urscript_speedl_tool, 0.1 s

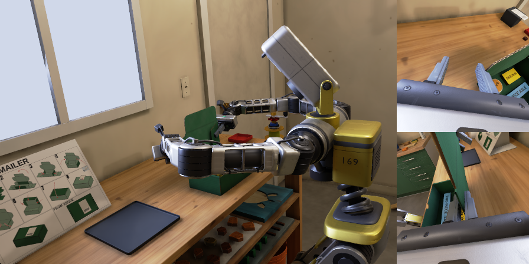R 30 445 1434, -56 36 -75, -79 2 61, 8. L -174 452 1224, -24 52 82, 96 -1 29, 55. Base. Camera 622, -3 29 96, 100 10 0

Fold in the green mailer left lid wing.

speedl(in_tool([0.000, 0.000, 0.000, 0.00, 0.00, 0.00]), a=5) # right
rq_move(242) # right
speedl(in_tool([-0.035, 0.101, -0.064, -0.10, 0.00, 0.06]), a=5) # left
rq_move(127) # left
set_base([0.000, 0.000, 0.00])
